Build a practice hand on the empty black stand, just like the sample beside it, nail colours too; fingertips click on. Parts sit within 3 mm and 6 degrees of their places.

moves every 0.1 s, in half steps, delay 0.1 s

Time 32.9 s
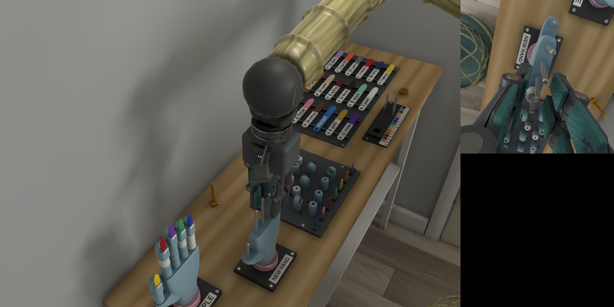C542 R515654395500600500416500554025e588590491

R518454521494532504500e534472529
R525486530491546507500e543482545
R528508534490554511500e549486552
R530520534489558513500e552484550
R530520534491558514500e552482546
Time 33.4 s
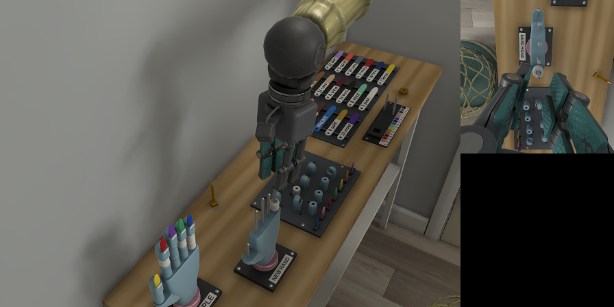C542 R520645401493600495438499578025e598583500

R530526534493558513500e550478539
R530536536495558513500e547474529
R530552536496560516500e541476523
R532566535498558516500e529482515
R531576537501558515500e518482504
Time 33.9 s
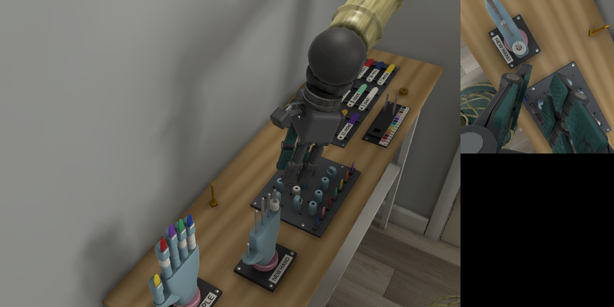C542 R528654411476597497488500599025e610577509

R530578536502558513500e506482494
R530576534503558514500e495486485
R530572534505556515500e485492482
R524558528505544510500e481498481
R517540519504532506500e482502485
